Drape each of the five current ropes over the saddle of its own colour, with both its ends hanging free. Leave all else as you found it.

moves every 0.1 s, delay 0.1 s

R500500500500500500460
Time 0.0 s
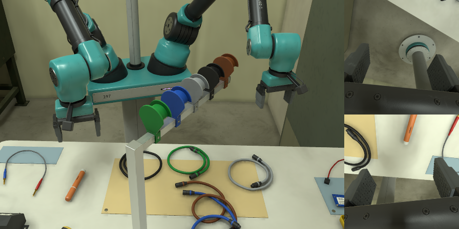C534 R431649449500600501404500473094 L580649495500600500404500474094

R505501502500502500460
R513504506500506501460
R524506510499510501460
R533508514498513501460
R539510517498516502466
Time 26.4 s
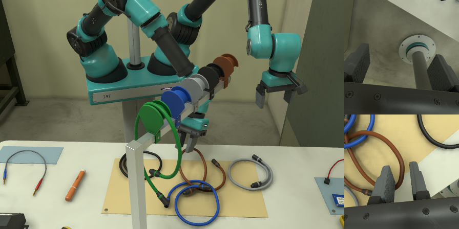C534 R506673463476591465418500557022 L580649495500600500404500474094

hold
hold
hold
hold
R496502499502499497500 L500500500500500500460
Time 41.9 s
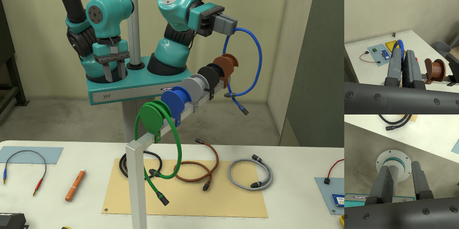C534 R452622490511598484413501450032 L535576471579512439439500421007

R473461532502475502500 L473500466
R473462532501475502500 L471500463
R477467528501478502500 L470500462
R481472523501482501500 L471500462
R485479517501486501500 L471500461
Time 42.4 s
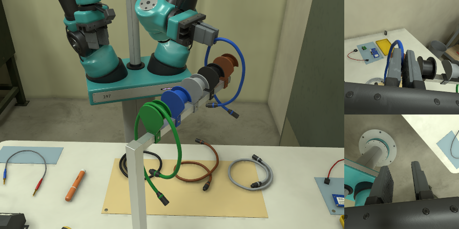C534 R439603506513599490443500418032 L521576452579512440439500421007

R490486512501490501500 L471500462
R496493506 L470501461
R499498501501499500500 L471500463
L473500464
R500500500 L474499467
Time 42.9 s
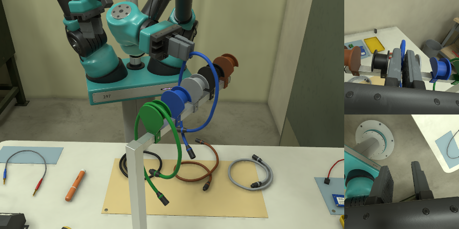C534 R435598510514599493453500412032 L505576431579512440439500421007

L478500472
L484500479
L488500484
L489501487
L492504489
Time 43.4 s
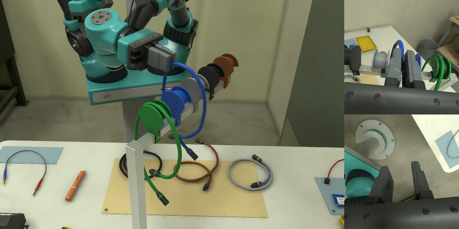C534 R435598510513599493453500412032 L495576419579512439439500421007

L493508491
L496512494
L499515497
L500516499
L500516500
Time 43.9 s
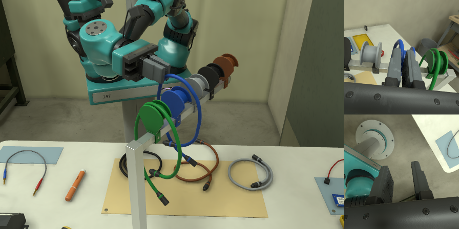C534 R435598510514599493453500412032 L492582415579512439439500421007

L500513500
L501510500
L500505500
L500502500
hold
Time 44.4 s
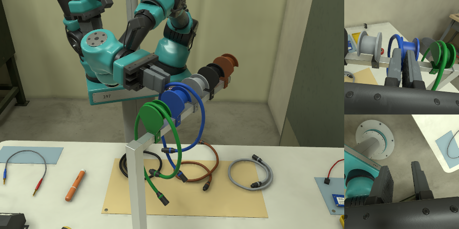C534 R435598510514599493453500412032 L492587416579512439439500421007

hold
hold
hold
hold
hold
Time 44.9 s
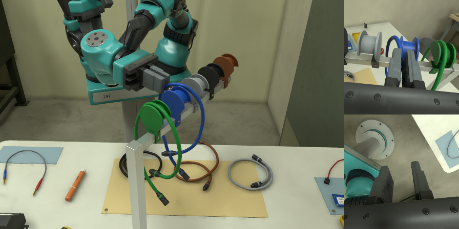C534 R435598510514599493453500412032 L492587416579512439439500421007

hold
hold
hold
hold
hold
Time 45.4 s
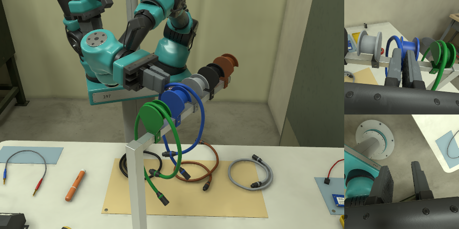C534 R435598510514599493453500412032 L492587416579512439439500421007

hold
hold
L500499500
L500494499
L499490497
L497492495
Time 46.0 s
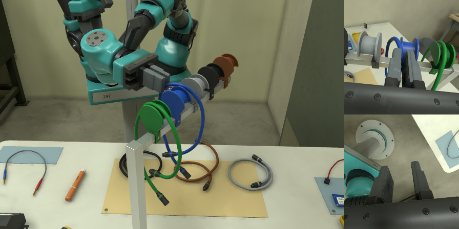C534 R435598510514599493453500412032 L492586415579512439439500421007

L496498493
L497504494
L498509497
hold
L500502500500500500515
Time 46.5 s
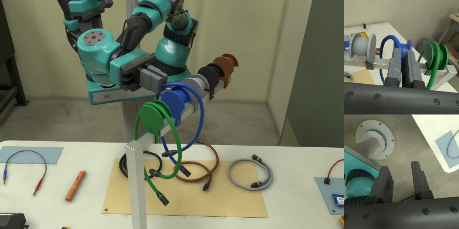C534 R435598510514599493453500412032 L491586413579512439439500421007

hold
hold
hold
hold
hold
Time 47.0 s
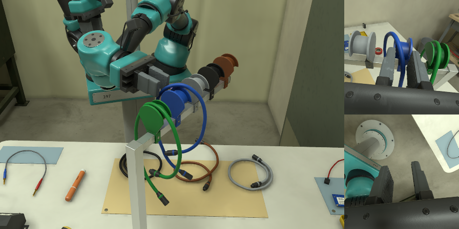C534 R435598510514599493453500412032 L491587413579512439439500421022

hold
hold
hold
hold
hold
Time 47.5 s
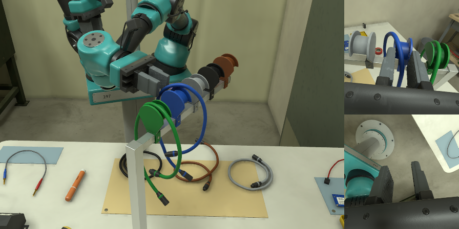C534 R435598510514599493453500412032 L491587413579512439439500421022

hold
hold
hold
hold
L500500498500495500500
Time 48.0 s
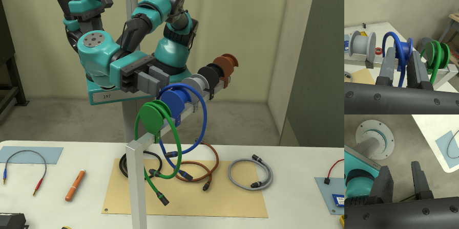C534 R435598510514599493453500412032 L491587413579512439439500421022

L501500497500490500500
L500502496500488500478
L500501499500490500500
hold
hold
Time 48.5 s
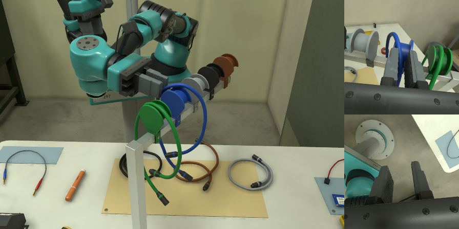C534 R435598510513599493453500412032 L491587411587513452451500413010

hold
L499497500
L499493500
L499489500500501500500
L499487500500503500500
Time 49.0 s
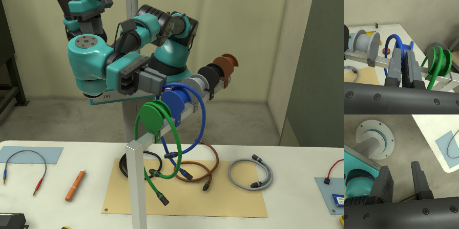C534 R435598510514599493453500412032 L491586412587512452452500412007

L500488500500508500500
L500493499500513500500
L500496499500515500500
L499499498500516500500
L500500499500514500500
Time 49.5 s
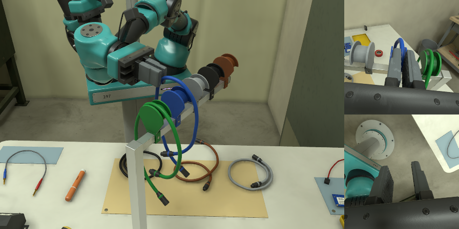C534 R435598510514599493453501412032 L490581411578512439438500421007

L501500500501508501500
hold
hold
hold
hold
